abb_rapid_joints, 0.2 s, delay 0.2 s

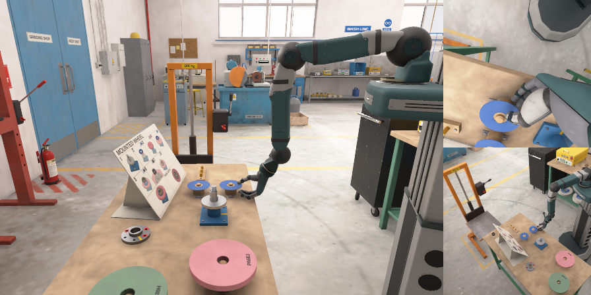R joints -3 88 95 -38 -171, 575 6 41, 95 -5 -32, -31 11 -94, 23, tips 15 28 124, 21 66 125, 4 65 125. Torso joints 937. Base. Camera 242 1040 572, 36 -88 -31, -93 -38 0
MoveAbsJ [-2.9,88.3,95.2,-38.3,-170.9], vmax, fine, tool0;
g_MoveTo 22.7;
Set_thumb [14.7,27.8,124.3];
Set_index [21.1,66.3,125.4];
Set_middle [4.1,64.6,124.7];
Set_torso [936.6];
Set_base [0.0,0.0,0.0];

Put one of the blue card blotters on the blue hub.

MoveAbsJ [-2.6,88.7,94.5,-38.3,-171.2], vmax, fine, tool0;
g_MoveTo 14.6;
Set_thumb [14.7,32.7,124.3];
Set_index [21.1,61.3,125.4];
Set_middle [4.1,60.7,125.6];
